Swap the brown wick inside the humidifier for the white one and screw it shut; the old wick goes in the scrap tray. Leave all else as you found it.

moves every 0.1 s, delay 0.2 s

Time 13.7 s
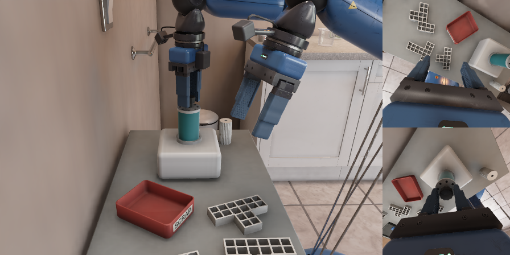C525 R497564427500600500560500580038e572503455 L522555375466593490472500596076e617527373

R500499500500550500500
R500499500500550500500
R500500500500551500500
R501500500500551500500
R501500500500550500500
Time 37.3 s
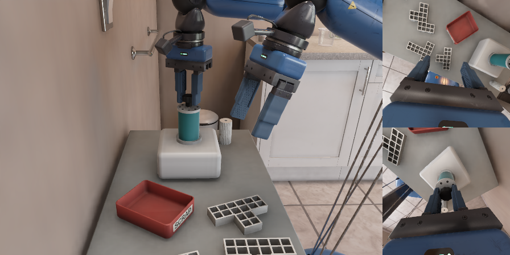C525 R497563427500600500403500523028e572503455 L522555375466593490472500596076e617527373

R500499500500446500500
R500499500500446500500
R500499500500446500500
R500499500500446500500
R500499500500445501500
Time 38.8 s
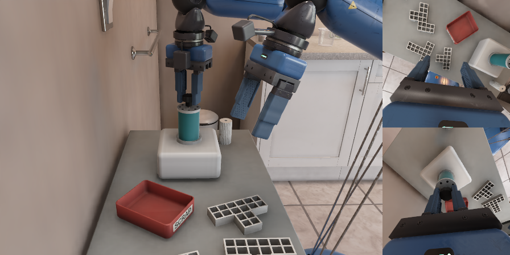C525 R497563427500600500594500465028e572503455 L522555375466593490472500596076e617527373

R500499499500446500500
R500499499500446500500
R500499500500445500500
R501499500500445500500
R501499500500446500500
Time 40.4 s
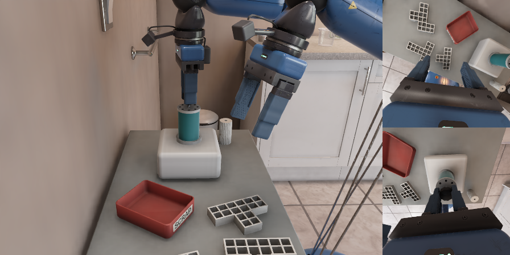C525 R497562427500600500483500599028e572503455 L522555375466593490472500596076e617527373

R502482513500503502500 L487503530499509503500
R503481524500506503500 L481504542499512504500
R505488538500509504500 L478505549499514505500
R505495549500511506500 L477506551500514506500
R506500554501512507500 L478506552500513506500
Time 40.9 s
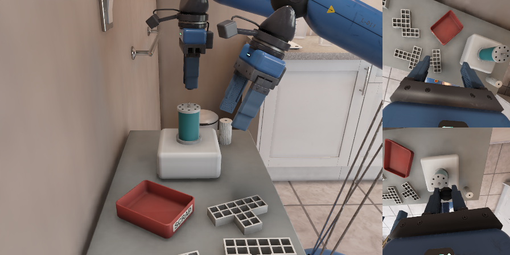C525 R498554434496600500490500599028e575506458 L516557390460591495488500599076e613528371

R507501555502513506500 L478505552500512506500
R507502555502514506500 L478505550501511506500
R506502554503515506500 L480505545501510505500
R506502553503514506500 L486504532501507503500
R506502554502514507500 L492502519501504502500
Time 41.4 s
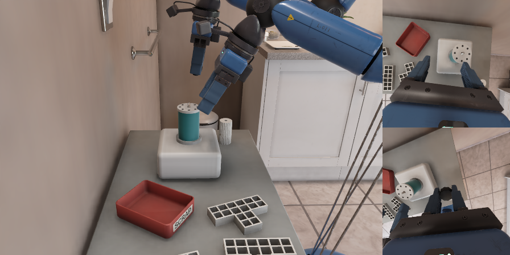C525 R503554464484599505515498599028e587517471 L504561418450586505511501599076e601529375

R507502554502514507500 L496500509
R508501554502514507500 L499500504501501501500
R507501552502514507500
R505501547502512507500 L500500500
R504501535501509505500
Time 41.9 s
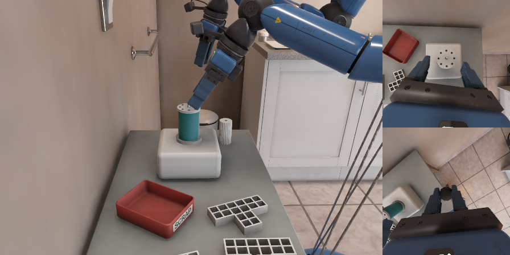C525 R507555494474596514542498591028e597522480 L501562426448585509516500599076e597528378

R503501522500506503500
R501500510500503502500
hold
hold
hold
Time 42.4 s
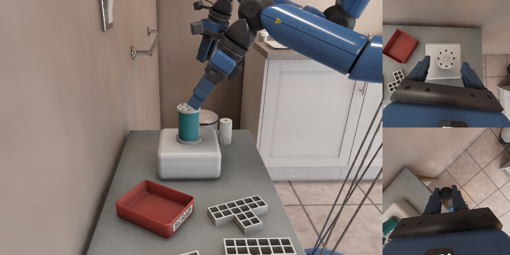C525 R509555508470593518553500585028e602524484 L501562426448585509516500599076e597528378

hold
hold
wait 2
L499505500
L497511500
L495521500
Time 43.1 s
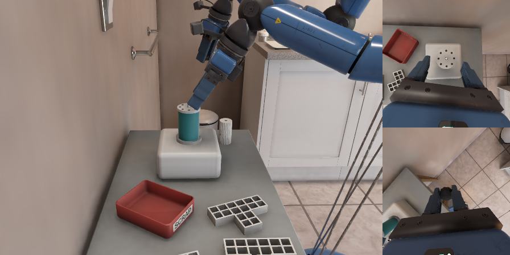C525 R509555508470593518553500585028e602524484 L501562426448585509516500599076e597528378

L493530501
L491534501
L492532501
L495522501
L497511500
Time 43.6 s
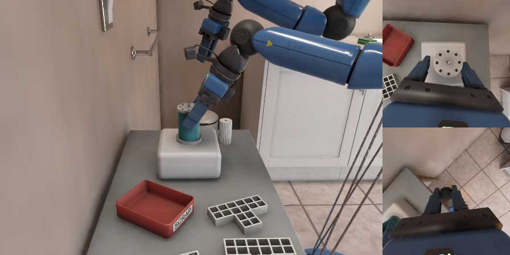C525 R509555508470593518553500585028e602524484 L497577427448585509516500599076e595528379

L499505500
L500503500
hold
hold
L500500500499500500477
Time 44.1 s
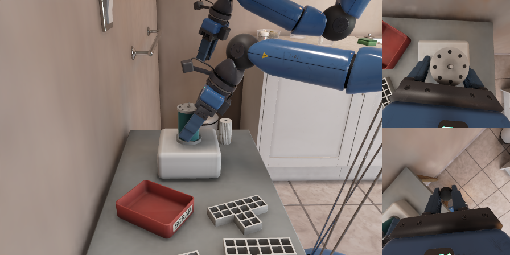C525 R509555508470593518553500585028e602524484 L496582427448585509516500599076e594528379

hold
L500500500
hold
hold
hold
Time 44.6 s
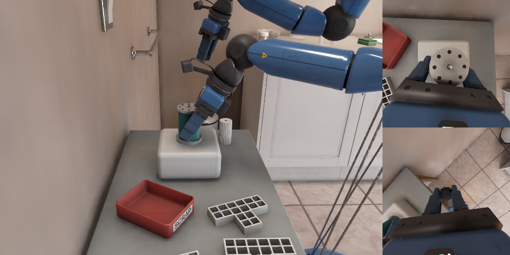C525 R509555508470593518553500585028e602524484 L496582427448585508516501599059e594528380

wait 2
L500497500
L500494500
L500485500
L500476500
R500499500 L501467500
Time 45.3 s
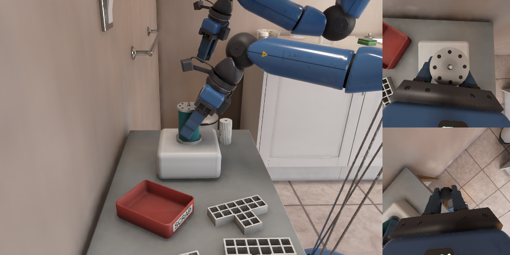C525 R509555508470593518553500585028e602524484 L496581427448585508516501599055e594528380

L500460500
L500460500
L500464500
L500474501
L500484500
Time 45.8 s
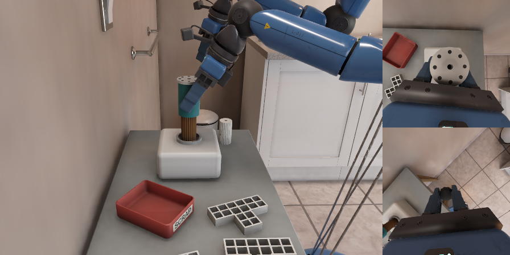C525 R509555508470593518553500585028e602524484 L496561427447585508516501599055e592528381

L500493500
hold
hold
hold
L506499500500501500500
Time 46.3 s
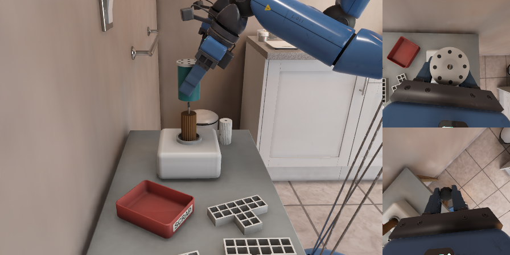C525 R509555508470593518553500585028e602524484 L496555427448585508516501599055e591528381

L514499500500502500500
L526501500500503500500
L536503501500504500500
L538510501500505500500
L535519501500505500500
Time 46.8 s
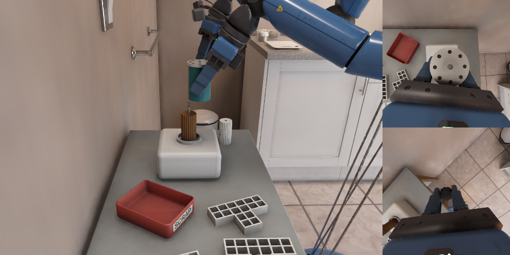C525 R509555508470593518553500585028e602524484 L506556427448585510521501598055e599529377

L529530501500504500500
L524538500500504500500
L522542500500504500500
L522542501501504500500
L521543501501504500500
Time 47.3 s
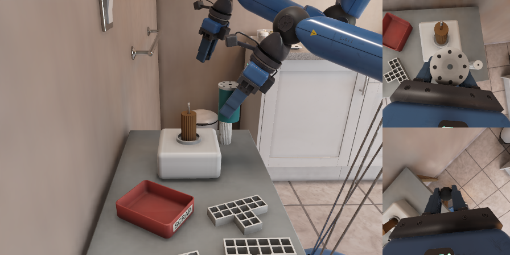C525 R509555508470593518553500585028e602524484 L521571427449585514528501596055e610528368

L518543500500503500500
L512541500
L506537500500501500500
L503526500
L501514500
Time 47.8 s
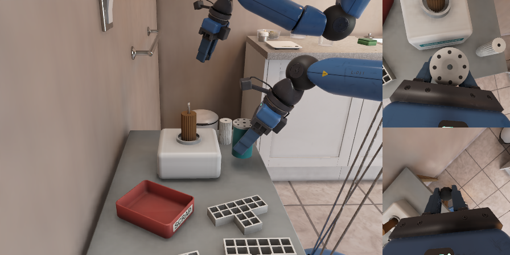C525 R509555508470593519553500585028e602524484 L530594427449585517533501594055e615527362

L500506500
L500503500500500500521
L501502500
hold
hold
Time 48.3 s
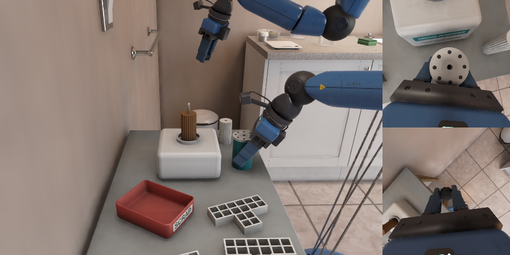C525 R509555508470593518553500585028e602524484 L530601427449585517533501594055e613527363

hold
hold
hold
hold
hold
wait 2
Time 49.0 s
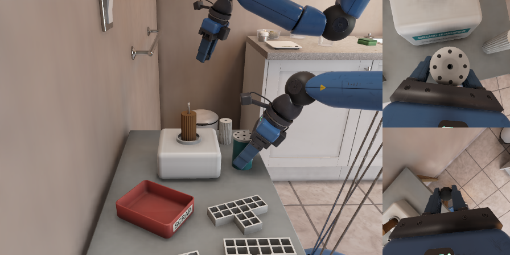C525 R509555508470593518553500585028e602524484 L530601427450585517533501594076e613527363

hold
L500493500
L500485500
L500472500
L500460500
L499453500
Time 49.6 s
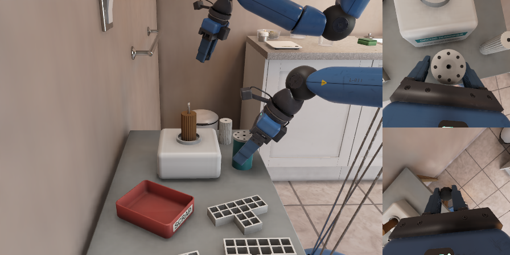C525 R509555508470593518553500585028e602524484 L530597427450585517533501594076e614527362

L500451500
L499451500
L497454500500500499480
L489462499499498497500
L479473498499496494500
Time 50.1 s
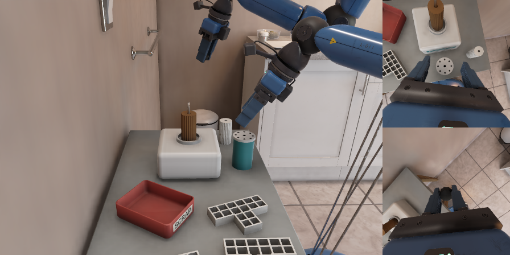C525 R509555508470593518553500585028e602524484 L530568427450585517533500594076e616527361

L466486498498493491500
L458496498497492489500
L456500498497492489500
L459500498498493490500
L472500498499495493500
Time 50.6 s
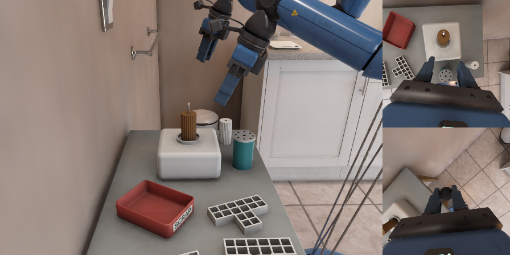C525 R509555508470593519553500585028e602524484 L514560427462592509523500597056e602529375

L485499498499497496500
L494499499499499498500
L498499499
L499500500
L499500500
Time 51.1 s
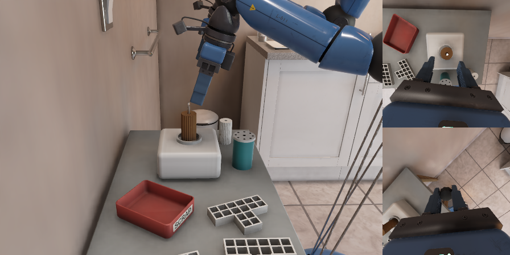C525 R509555508470593519553500585028e602524484 L502561426471596505517500599056e586527384

L499500500
hold
hold
hold
L499503500
L497508500
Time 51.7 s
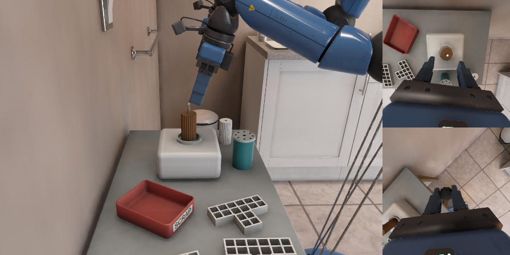C525 R509555508470593518553500585028e602524484 L502561426471596505517500599056e585527384

L494515501
L491522502500499500500
L491525502
L492523501
L494516500
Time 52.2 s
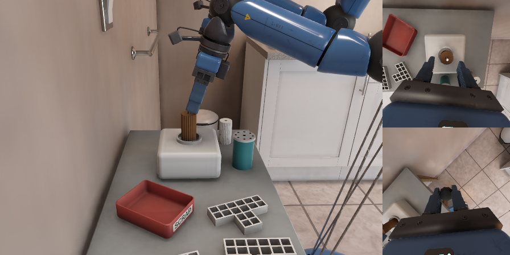C525 R509555508470593518553500585028e602524484 L499567427471596505516500599056e584526385

L497508500
L499503501
L499501501
hold
hold
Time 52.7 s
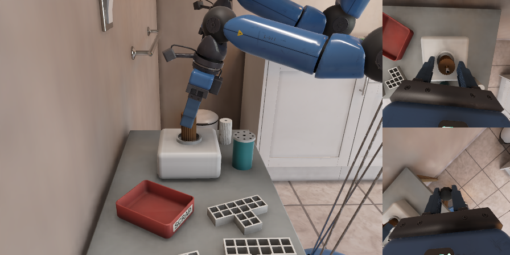C525 R509555508470593518553500585028e602524484 L496575427471596505516500599056e583526385

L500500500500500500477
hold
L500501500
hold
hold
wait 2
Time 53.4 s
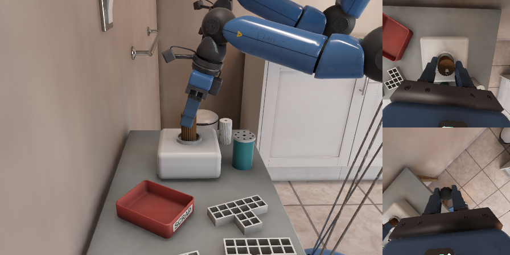C525 R509555508470593518553500585028e602524484 L496576427471596504516500599037e583526385

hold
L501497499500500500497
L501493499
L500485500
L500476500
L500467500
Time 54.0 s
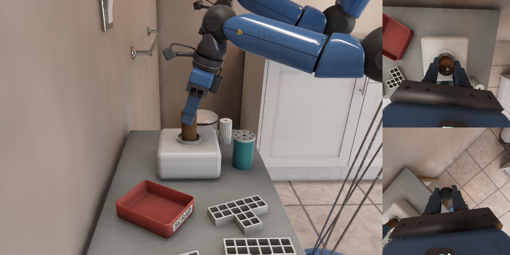C525 R509555508470593518553500585028e602524484 L496572427471596505516500599035e582526385

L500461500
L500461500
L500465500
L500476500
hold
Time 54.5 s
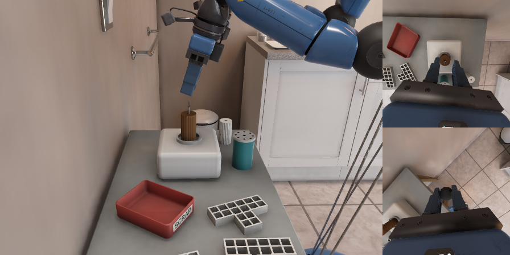C525 R509555508470593518553500585028e602524484 L496554427471595505516500599032e580525387

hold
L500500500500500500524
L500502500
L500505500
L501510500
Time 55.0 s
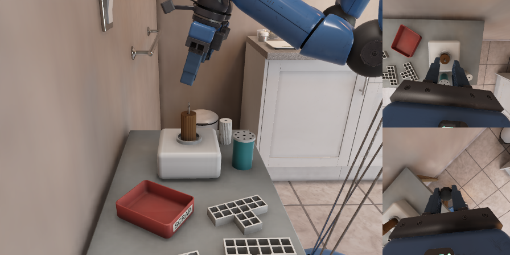C525 R509555508470593518553500585028e602524484 L496551427471596505516500599032e578524388

L501514500
L500517500
L500518500
L500521500
L500524500
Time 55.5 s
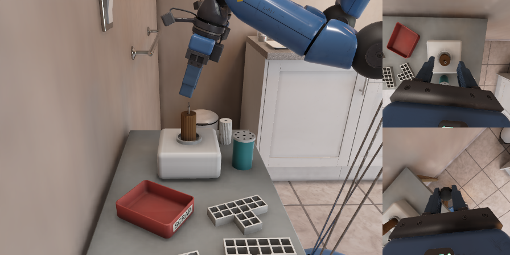C525 R509555508470593518553500585028e602524484 L496557427471596505516500599056e579525387

L500529500
L501531500
L501523499
L500513500
L500507500
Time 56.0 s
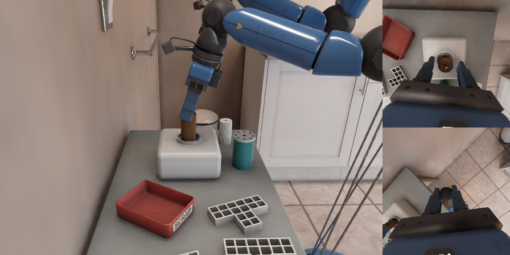C525 R509555508470593518553500585028e602524484 L496573427471596504516500599056e582526385

L500503500
hold
hold
L500500500500500500477
hold
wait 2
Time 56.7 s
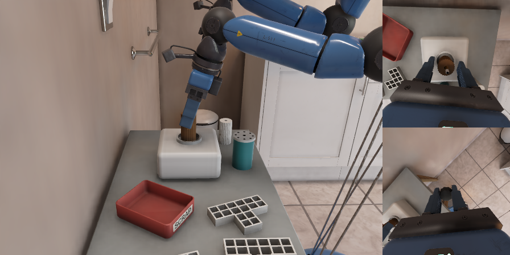C525 R509555508470593518553500585028e602524484 L496575427471596505516500599056e583526385

hold
hold
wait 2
L501498500
L501494500
L500485500
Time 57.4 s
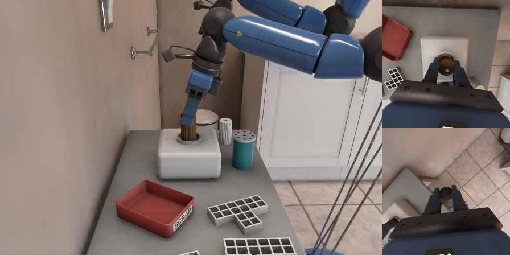C525 R509555508470593518553500585028e602524484 L496575427471596505516500599034e583526385

L500476500
L500467500
L500461500
L500461500
L500464500
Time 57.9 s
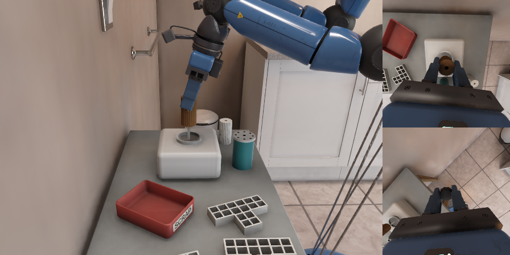C525 R509555508470593518553500585028e602524484 L496561427471596505516500599034e581525386

L500474500
L500484500
L500493500
hold
hold
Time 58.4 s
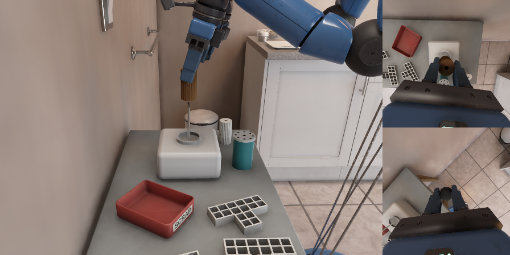C525 R509555508470593518553500585028e602524484 L496548427471596505516500599034e577524388

L498499493500499500500
L496498485500497500500
L492497473500493500500
L488496463500490500500
L486495456500489500500
